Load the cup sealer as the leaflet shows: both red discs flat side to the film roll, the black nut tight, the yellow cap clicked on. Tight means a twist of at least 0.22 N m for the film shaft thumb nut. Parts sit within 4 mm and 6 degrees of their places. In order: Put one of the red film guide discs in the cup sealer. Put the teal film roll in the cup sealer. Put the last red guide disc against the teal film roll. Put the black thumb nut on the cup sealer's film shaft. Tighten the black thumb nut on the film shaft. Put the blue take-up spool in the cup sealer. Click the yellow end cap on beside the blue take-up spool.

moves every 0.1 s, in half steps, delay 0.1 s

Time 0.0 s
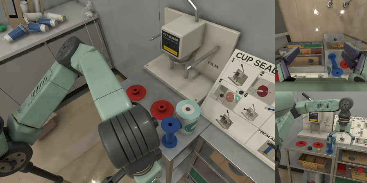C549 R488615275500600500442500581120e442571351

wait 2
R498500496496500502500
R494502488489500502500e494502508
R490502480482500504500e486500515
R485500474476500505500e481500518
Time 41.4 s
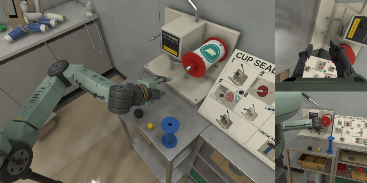C549 R507625358553559560524421557052e404609375

R462528494468486519500
R463528492470486517500e479436502
R463528492470486520500e469416504
R461526496470484520500e477442500
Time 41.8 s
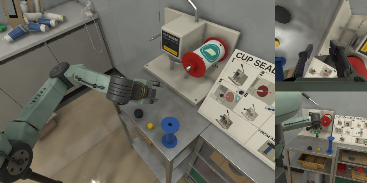C549 R499632357538578549526440575052e401601376

R463528492468486519500e483486502
R462528494467486518500e482488501
R462526494467486518500e482490501
R463526492468486519510e486498502
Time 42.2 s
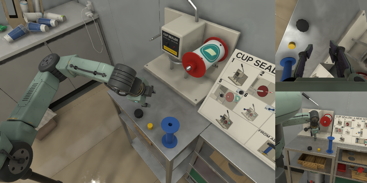C549 R491637355524591535525460588052e398599376

R463528492468486519500e486502502
R463528492470486517500e482494501
R465524494472488517500e484496501
R472518494476490515500
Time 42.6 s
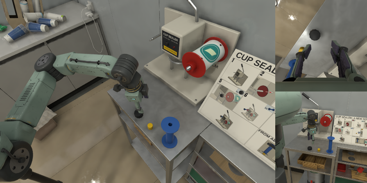C549 R483643353508599512518487597062e394598376

R481514496482492511500
R488508499488494506500
R493506500
R496504499499500502500
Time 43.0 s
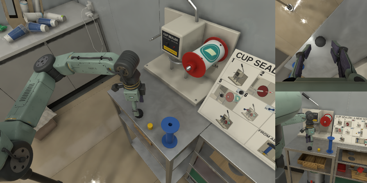C549 R479646353501600500513499599062e393601377

hold
hold
hold
R501516498
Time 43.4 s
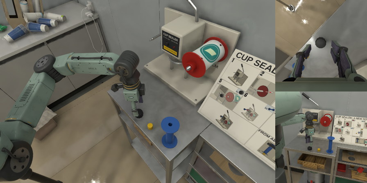C549 R478646353500600500513500599062e393601377

R500532497
R500540497
R500538500
R500530500
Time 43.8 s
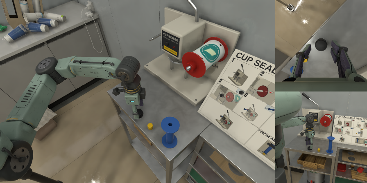C549 R478654352500600500513500599062e392605377

R500522500498500499474e494506501
R500516500
R500508500
hold
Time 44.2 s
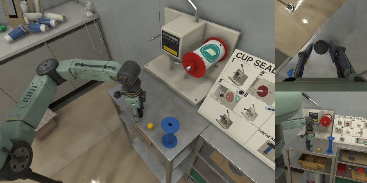C549 R478657352500600500513500599050e392606377

hold
hold
R502474501501498498500
R506448502502496494500
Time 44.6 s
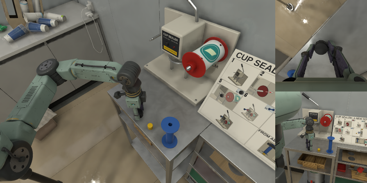C549 R479656352501600500513500599042e392605377

R518446503505492484500
R529458504508490473500
R535468506508488469500
R538468506509486464500e477498500
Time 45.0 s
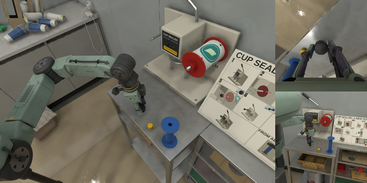C549 R483646353514599504507495600042e390603377

R538470506509486464500
R536470505509486464500
R536470505509486464500
R536468505509488464500
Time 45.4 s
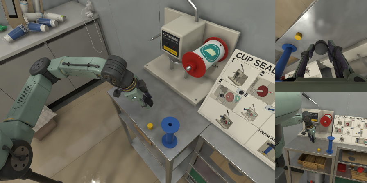C549 R492639354541590515492487599042e385604377

R535470506508488466500
R537470508509486464500
R536468505511486466500e497508500
R536468505511486466500
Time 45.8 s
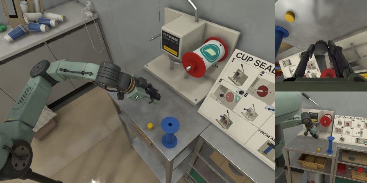C549 R499633356558578524480484597042e384607378

R535468506508486466500
R535470506509488464500
R536468505509486464500
R535468504509486464500
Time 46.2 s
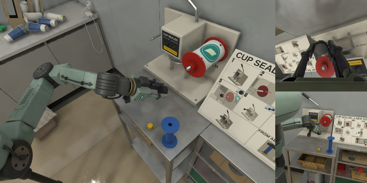C549 R506627357572559536467484593042e385611378

R534468505511486466500e521526498
R534468505511488466500e525526496
R535468506511486466500e530530497
R535470506509486464500
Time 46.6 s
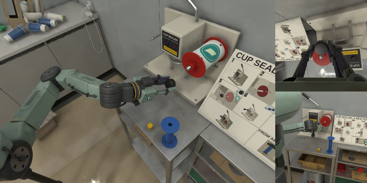C549 R515619358581534548453489587042e391618377

R534468505509486464500
R531468506510486467500
R529470504508488469500
R526476505508490473500e533522490
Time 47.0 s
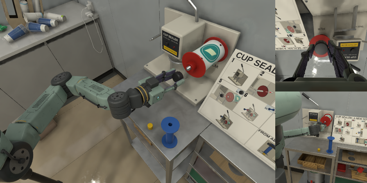C549 R522612359581511557443496582042e400626375

R518482503507492480500e526510492
R513486502505494486500
hold
R503500500500500497500
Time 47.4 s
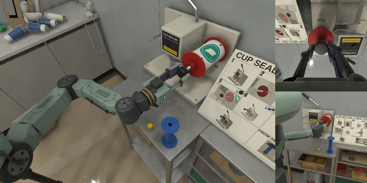C549 R525609360579501561439500579042e404628374

R500500500
hold
hold
hold
R510500507
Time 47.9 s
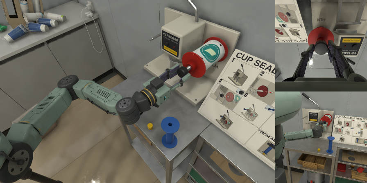C549 R525609360579500561439500579042e404628373

R518500513502500501500
R521500516
R516500512
R508500509
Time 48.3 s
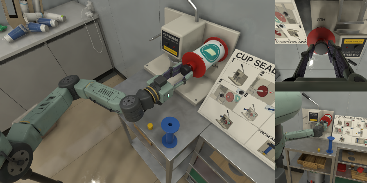C549 R528609362579500561439499579042e405628373

hold
hold
R505500504535500526500e497442510
R505500504570500553500e496390515
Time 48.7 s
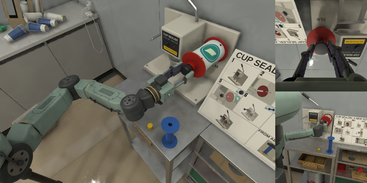C549 R529609363579500561439496579042e405628373

R505500504586500565500
R505502504587500567500e501364498
R505502504588500569500
R503502502587500567500e512368474
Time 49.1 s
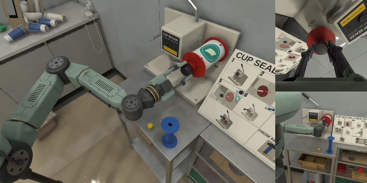C549 R529609363579500561463421548042e405596374

R503502502589500569500e512398474
R503502502587500567500e508448483
R503502502587500567500e502492497
R503502502589500569500e500498500
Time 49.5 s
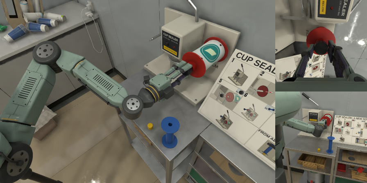C549 R529609363579500561503400496042e406583371

R503502502589500569500e503502500
R503502502589500569500e504498498
R503502502587500567500e503500500
R503502502587500567500e504500498
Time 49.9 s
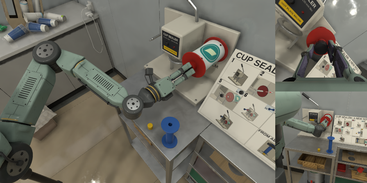C549 R529609363579500561546435440042e406583371

R502502504587500567500e501500498
R502502504590500570500e500504500
R502502504585500566500e501498498
R502502504585500566500e503502500
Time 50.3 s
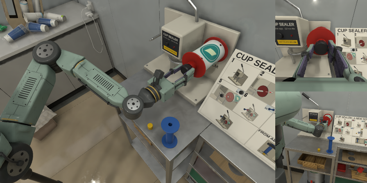C549 R529609363579500561560519422042e407582370

R502502504587500567500e500498500
R502502504587500567500e500500500
R502502504589500569500e500502500
R502502504582500564500e500498500
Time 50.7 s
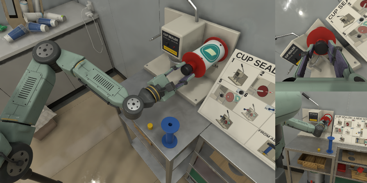C549 R529609363579500561534583456042e407582370

R500502503554500541500e500498500
R500502503521500516500
hold
hold
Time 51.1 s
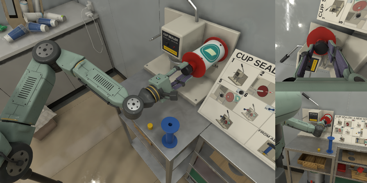C549 R529609363579500561518596478042e407582370

R500502503465500474515
R500502503430500447509
R500502503416500435500
R502500501415500434500
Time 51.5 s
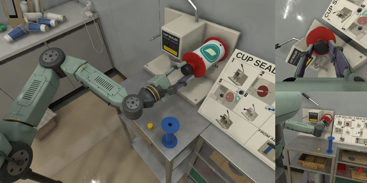C549 R529609363579500561539577449049e405592373

R500500500415500434500
R500500500415500434500
R500500500415500434500
R500500500417500433500
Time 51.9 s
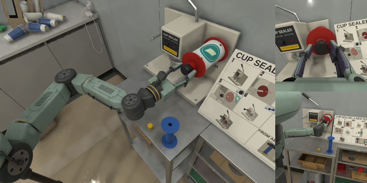C549 R529609363579501561561497421051e405626373

R498500499417498433500
R500500497415500434500
R501500498415500434500
R500500500415500434500
